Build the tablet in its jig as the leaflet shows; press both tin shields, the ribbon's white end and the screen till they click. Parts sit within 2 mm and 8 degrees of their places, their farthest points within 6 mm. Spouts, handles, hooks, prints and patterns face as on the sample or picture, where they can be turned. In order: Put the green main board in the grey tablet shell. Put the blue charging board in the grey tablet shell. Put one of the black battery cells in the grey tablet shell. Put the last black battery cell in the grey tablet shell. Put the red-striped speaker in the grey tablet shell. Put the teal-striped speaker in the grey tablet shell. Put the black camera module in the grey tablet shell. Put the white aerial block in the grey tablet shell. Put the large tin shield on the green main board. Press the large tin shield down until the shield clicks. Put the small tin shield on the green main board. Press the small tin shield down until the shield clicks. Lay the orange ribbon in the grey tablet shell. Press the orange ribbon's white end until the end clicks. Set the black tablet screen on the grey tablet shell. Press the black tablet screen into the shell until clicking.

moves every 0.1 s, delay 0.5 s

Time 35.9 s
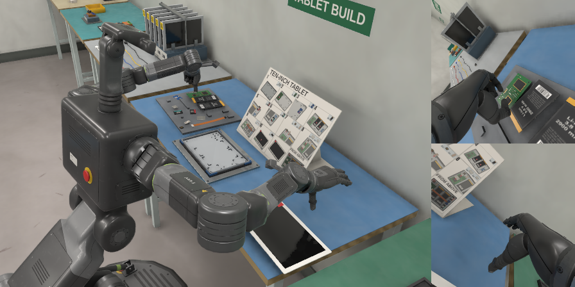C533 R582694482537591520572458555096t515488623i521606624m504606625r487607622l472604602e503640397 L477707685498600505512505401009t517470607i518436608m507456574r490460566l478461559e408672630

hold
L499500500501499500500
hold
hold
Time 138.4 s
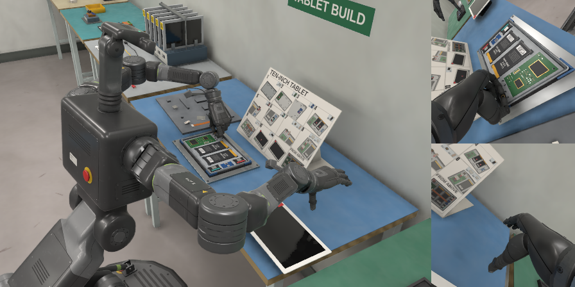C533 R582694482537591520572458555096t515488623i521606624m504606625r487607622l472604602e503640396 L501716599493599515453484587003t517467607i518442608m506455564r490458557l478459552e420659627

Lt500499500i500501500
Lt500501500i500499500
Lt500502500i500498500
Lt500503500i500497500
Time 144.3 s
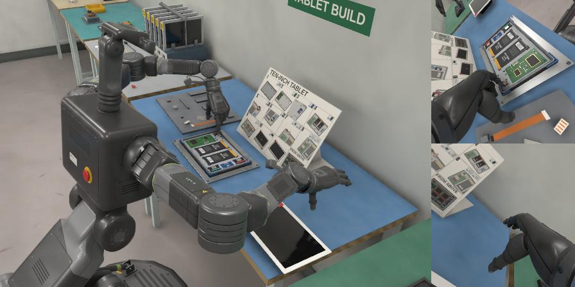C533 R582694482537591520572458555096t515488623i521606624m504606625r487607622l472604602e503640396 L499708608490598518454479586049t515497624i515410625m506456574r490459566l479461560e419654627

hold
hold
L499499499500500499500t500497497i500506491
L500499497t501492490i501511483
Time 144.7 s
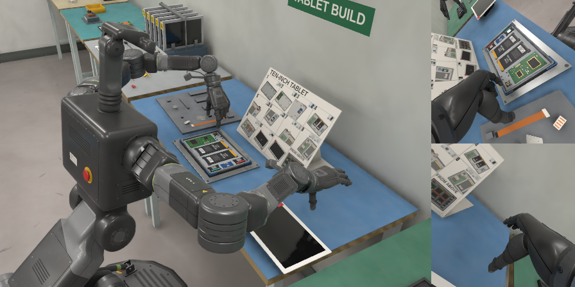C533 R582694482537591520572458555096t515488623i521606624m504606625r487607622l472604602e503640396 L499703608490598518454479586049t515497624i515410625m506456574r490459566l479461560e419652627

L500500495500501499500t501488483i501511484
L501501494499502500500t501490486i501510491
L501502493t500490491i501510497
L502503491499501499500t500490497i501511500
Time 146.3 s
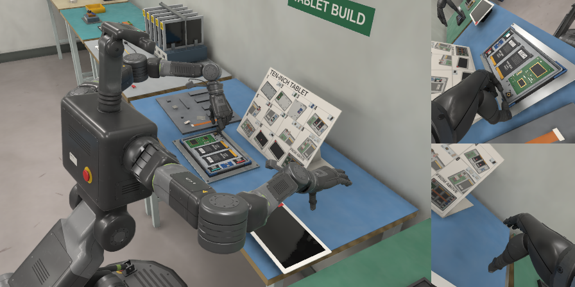C533 R582694482537591520572458555096t515488623i521606624m504606625r487607622l472604602e503640396 L502710599493599515458484589013t517473606i517435608m506456574r490460566l479461560e422657626

L499506500
L499505500e501500500
L499504500e501499500
L499503500
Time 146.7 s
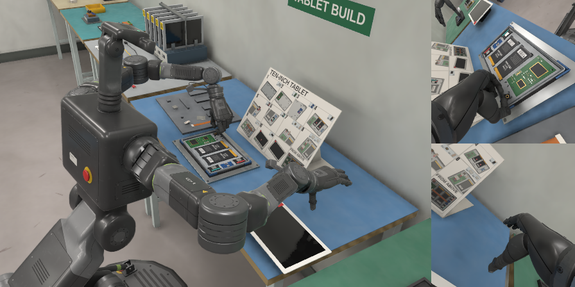C533 R582694482537591520572458555096t515488623i521606624m504606625r487607622l472604602e503640396 L502713599493599514458484589006t518468605i518439606m506456573r490460565l479461559e422659626

L498501500
hold
hold
hold
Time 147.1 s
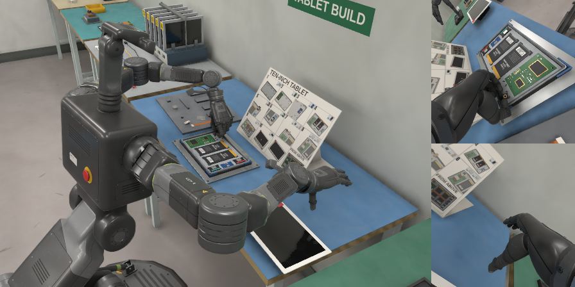C533 R582694482537591520572458555096t515488623i521606624m504606625r487607622l472604602e503641396 L502716599493599514458484589011t517471606i518435607m506456574r490460566l479461560e422659626

Lt500495500i500505500
hold
hold
Li501505500
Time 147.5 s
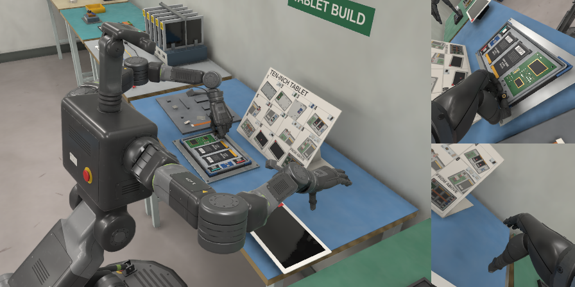C533 R582694482537591520572458555096t515488623i521606624m504606625r487607622l472604602e503640396 L502716599493599514458484589011t517471606i518435607m506456574r490460566l479461560e422659626

Lt500499500i501505500
Lt500499500i501505500
Lt500500499i500501499m500500499
L499500500t500498498i500502498m500500497r500500497l500500498
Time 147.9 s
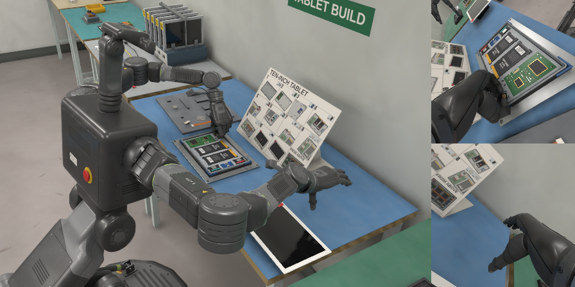C533 R582694482537591520572458555096t515488623i521606624m504606625r487607622l472604602e503640396 L502716599493599514458484589004t517467606i518439608m506456574r490460566l479461560e422659626

Ll501500497
L499501501t501495498i501504498m500500497
Lm500500497r500500497l501499497
L499501500m500500497
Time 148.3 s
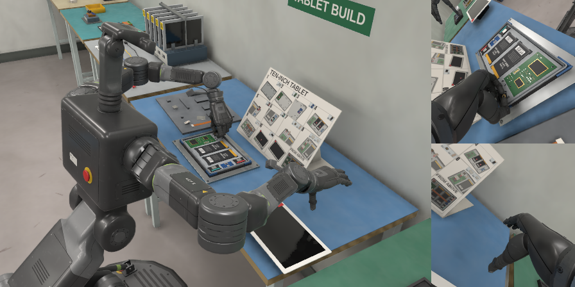C533 R582694482537591520572458555096t515488623i521606624m504606625r487607622l472604602e503640396 L502716599493599514458484589003t517467607i519442608m506456574r490460566l479461560e422659626

Lt500496498m500500497r500500497l500500498
Lm500500497r499500497l500500498
hold
Lm500500497r500499498l500499498
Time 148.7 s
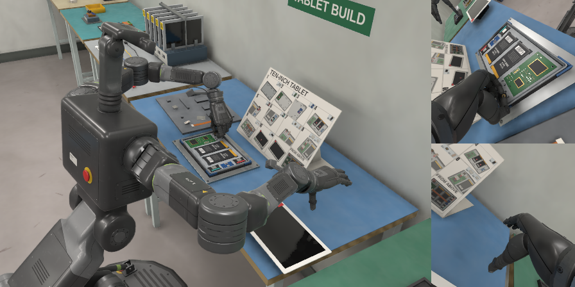C533 R582694482537591520572458555096t515488623i521606624m504606625r487607622l472604602e503640396 L502717599493599514458484589003t518467606i519442608m506456570r491460563l479461556e422660626

hold
hold
Lm500499499r499499499l500499499
hold
hold
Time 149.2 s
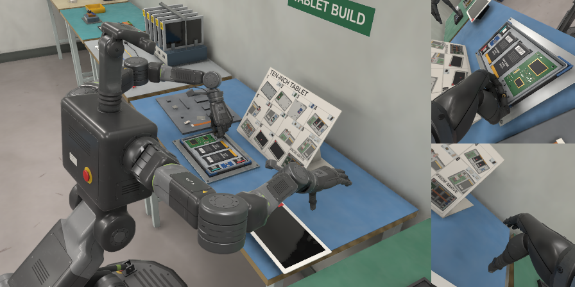C533 R582694482537591520572458555096t515488623i521606624m504606625r487607622l472604602e503641396 L502717599493599514458484589003t518467606i519442608m506456567r490460559l479460553e422660626

hold
hold
hold
hold
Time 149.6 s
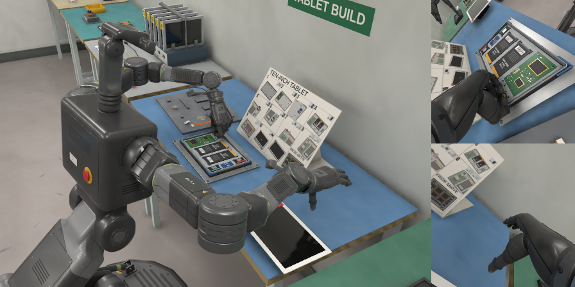C533 R582694482537591520572458555096t515488623i521606624m504606625r487607622l472604602e503641396 L502717599493599514458484589003t518467606i519442608m506456564r490459558l479459552e422660626

hold
hold
hold
hold
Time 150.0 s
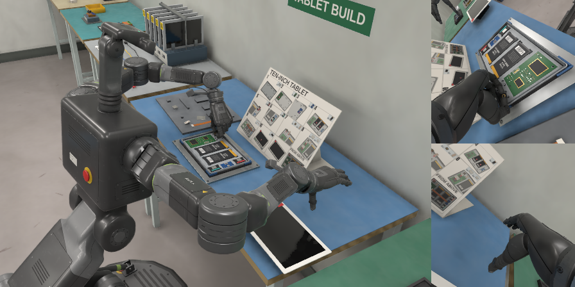C533 R582694482537591520572458555096t515488623i521606624m504606625r487607622l472604602e503641396 L502717599493599514458484589003t518467606i519442608m506455564r490459557l478459552e422660626

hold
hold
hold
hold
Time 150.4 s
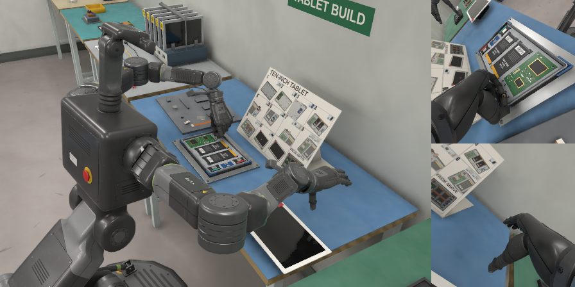C533 R582694482537591520572458555096t515488623i521606624m504606625r487607622l472604602e503641396 L502717599493599514458484589003t518467606i519442608m506455564r490459557l478459552e422660626

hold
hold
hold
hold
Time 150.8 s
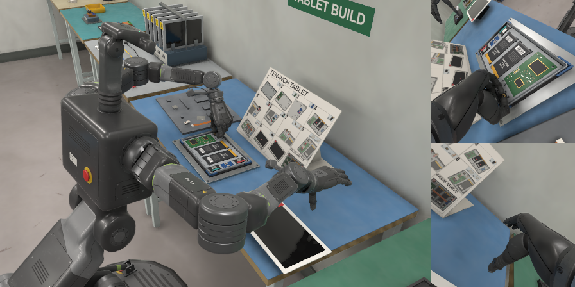C533 R582694482537591520572458555096t515488623i521606624m504606625r487607622l472604602e503641396 L502717599493599514458484589003t518467606i519442608m506455564r490459557l478459552e422660626

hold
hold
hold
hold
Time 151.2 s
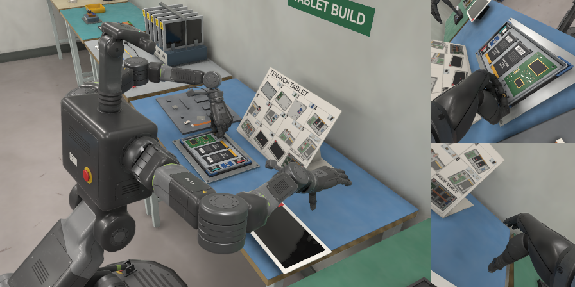C533 R582694482537591520572458555096t515488623i521606624m504606625r487607622l472604602e503641396 L502717599493599514458484589003t518467606i519442608m506455564r490459557l478459552e422660626

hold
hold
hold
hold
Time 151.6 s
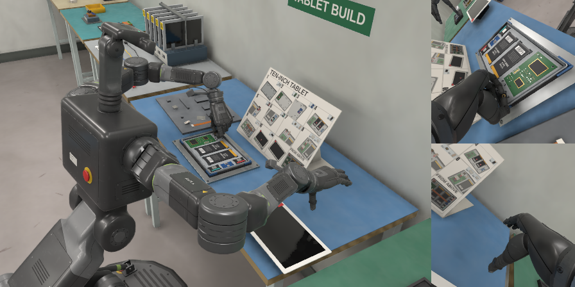C533 R582694482537591520572458555096t515488623i521606624m504606625r487607622l472604602e503641396 L502717599493599514458484589003t518467606i519442608m506455564r490459557l478459552e422660626

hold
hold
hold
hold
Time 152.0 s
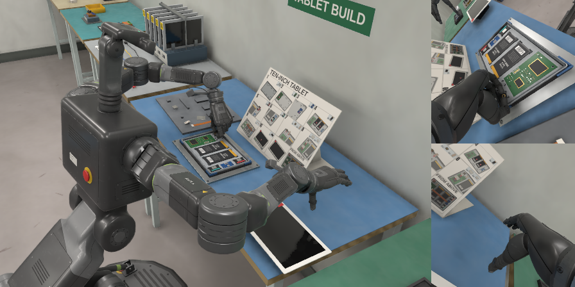C533 R582694482537591520572458555096t515488623i521606624m504606625r487607622l472604602e503641396 L502717599493599514458484589003t518467606i519442608m506455564r490459557l478459552e422660626

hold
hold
Lt501496498i500504499r500499500
hold
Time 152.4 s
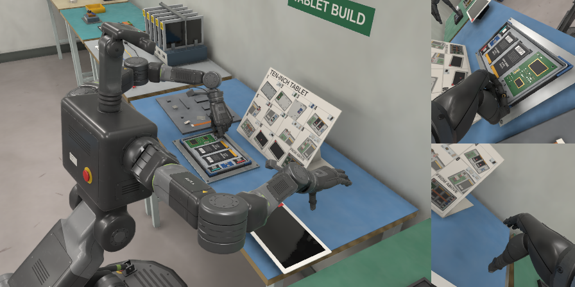C533 R582694482537591520572458555096t515488623i521606624m504606625r487607622l472604602e503641396 L502717599493599514458484589003t518467606i519442608m506455564r490459557l478459552e422660626

hold
L499498501500499500500
L499498501500497500500
L499496501500496500500
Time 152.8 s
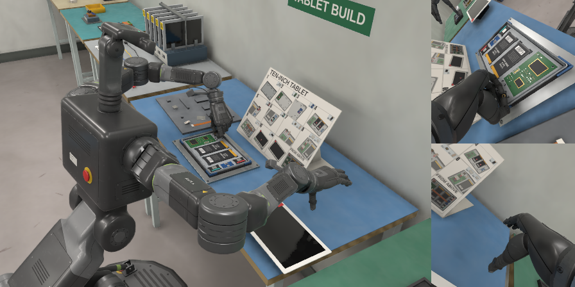C533 R582694482537591520572458555096t515488623i521606624m504606625r487607622l472604602e503641396 L502717599493599514458484589003t518467606i519442608m506455564r490459557l478459552e422660626

L498495500500497500500
L498495500500498500500
Lt501497499i501503499m500500501r500500501l500500501
Lm500501502
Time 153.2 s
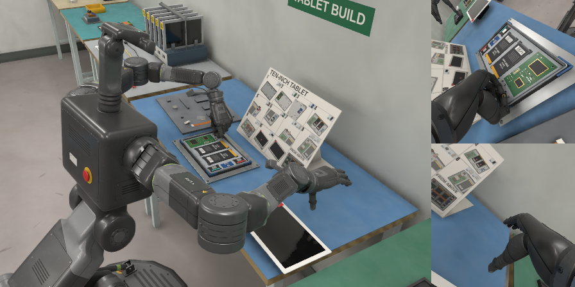C533 R582694482537591520572458555096t515488623i521606624m504606625r487607622l472604602e503641396 L502716599493599514457484589003t518467606i518442608m506455564r490458558l478459552e422659626

Lt500497498l501501502
Li500503498
L499500501499499502500
L500500501497497505500
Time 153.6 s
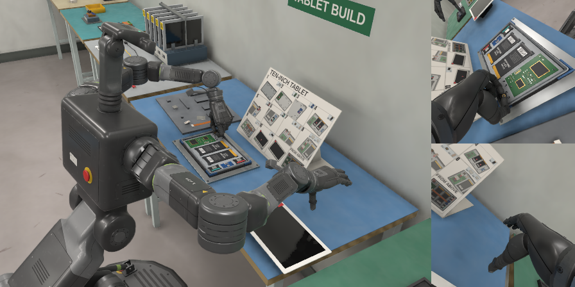C533 R582694482537591520572458555096t515488623i521606624m504606625r487607622l472604602e503640396 L502715599492599514454484587003t518466606i518442608m506455564r490458558l478459552e421659627

L500501501496496508500
L500501500495496510500
L500502501496496508500i501504498l500500499
L500502500498498504500
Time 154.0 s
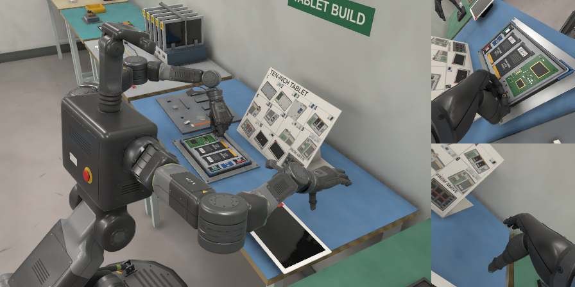C533 R582694482537591520572458555096t515488623i521606624m504606625r487607622l472604602e503640396 L502715599492599514454484587003t518466606i519442609m506456566r490458559l479460554e422659626

hold
L498501500t500496498m500499499r500500499
Ll500499499
hold
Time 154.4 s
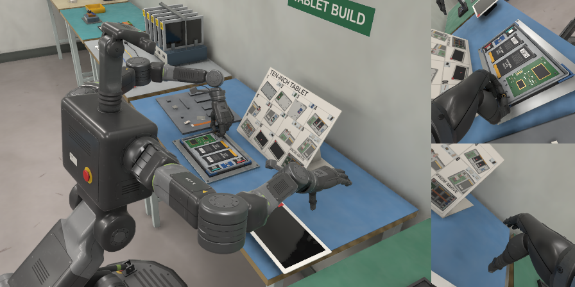C533 R582694482537591520572458555096t515488623i521606624m504606625r487607622l472604602e503640396 L502716599480598507451484586003t518466606i518442608m506456566r490458559l479460554e426660624

Lm500500499
hold
hold
L497501500
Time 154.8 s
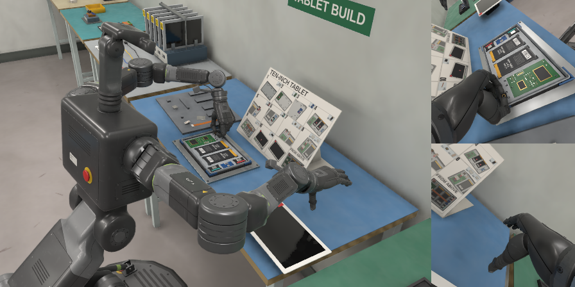C533 R582694482537591520572458555096t515488623i521606624m504606625r487607622l472604602e503640396 L502716599478597506450484585003t518467606i519442608m506456566r490458558l478460553e427660624

hold
L497501500
hold
hold
L497500500
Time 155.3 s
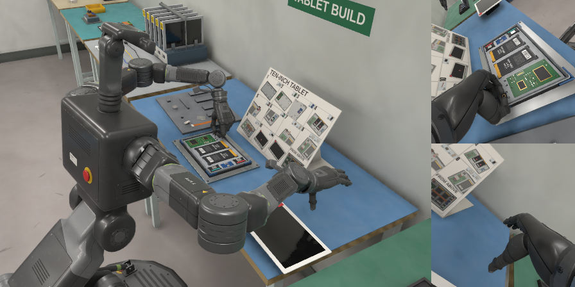C533 R582694482537591520572458555096t515488623i521606624m504606625r487607622l472604602e503641396 L502716599478597506450484585003t518467606i519442608m506456564r490458558l478459552e427660624

L497499500
hold
L499499500500500500500
hold
hold
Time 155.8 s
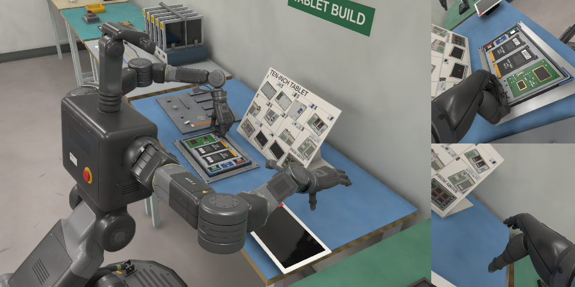C533 R582694482537591520572458555096t515488623i521606624m504606625r487607622l472604602e503641396 L502716599478597506450484585003t518467606i519442608m506456564r490458558l478459552e426660624

hold
hold
L499500499
hold
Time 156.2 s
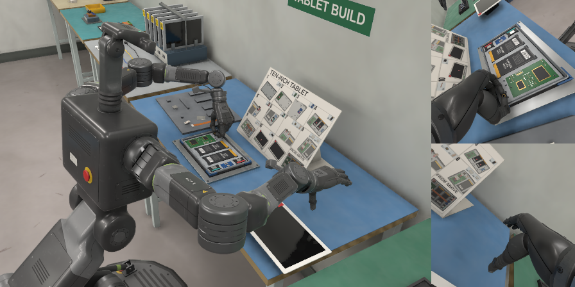C533 R582694482537591520572458555096t515488623i521606624m504606625r487607622l472604602e503640396 L501716599478597506450483585003t518466606i519442608m506456564r490458558l478459552e426660624

hold
hold
L498500500
L498501500
